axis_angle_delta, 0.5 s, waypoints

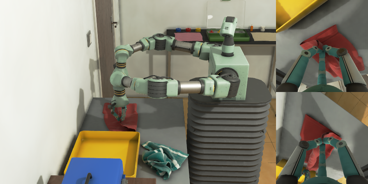R 639 -130 921, 10 0 -100, -100 0 -10, 2, tips 0 -6 146, 8 6 146, -9 7 146. L 597 152 879, 0 0 -100, 100 3 0, 0, tips 0 10 147, 3 -4 147, -7 -4 146. Base. Camera 342 1838 1891, 8 -89 -45, -100 -8 -2

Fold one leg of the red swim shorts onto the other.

right position: 3.8 0.0 -3.7; rotation: 0.06 -1.00 0.02 3.6; gripper: 3.6; thumb: 0.0 2.7 -2.0; index: -3.3 -2.0 -3.0; middle: 3.3 -2.0 -3.1
left position: 2.1 0.1 -1.9; rotation: 0.31 -0.92 0.24 0.1; gripper: 4.0; thumb: 0.0 -2.9 -2.0; index: -3.4 2.2 -3.4; middle: 3.3 1.9 -3.1
base: 0.0 0.0 0.0
